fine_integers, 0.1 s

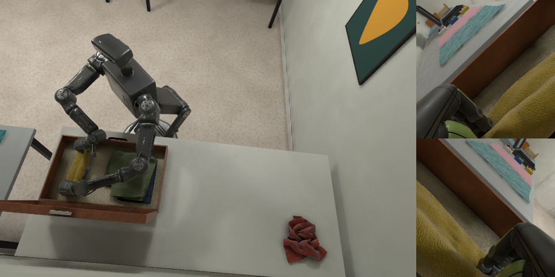R 446 74 43, 10 -10 -99, 80 -59 14, 8, tips 11 26 125, 21 48 125, 3 50 126, -12 47 121, -28 88 110. L 608 228 46, 9 -10 -99, -58 80 -13, 6, tips 24 -28 124, 22 -52 126, 5 -48 126, -12 -47 122, -28 -49 109. Base. Camera 390 915 1516, -36 -27 -90, -75 66 10
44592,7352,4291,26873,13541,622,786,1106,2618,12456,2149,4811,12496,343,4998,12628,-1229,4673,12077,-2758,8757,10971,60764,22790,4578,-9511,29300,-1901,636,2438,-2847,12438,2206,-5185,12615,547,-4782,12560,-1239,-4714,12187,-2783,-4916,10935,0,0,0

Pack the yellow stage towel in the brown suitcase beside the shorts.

43716,8209,4068,27639,13937,137,0,1858,6470,10899,1910,2889,11581,491,3745,11954,-1164,4327,11917,-2702,8890,10966,60006,23532,4441,-9670,29749,-741,14,2052,-6458,10826,1869,-2853,11435,520,-3688,11982,-1206,-4721,12171,-2770,-4994,10934,8,-5,-4
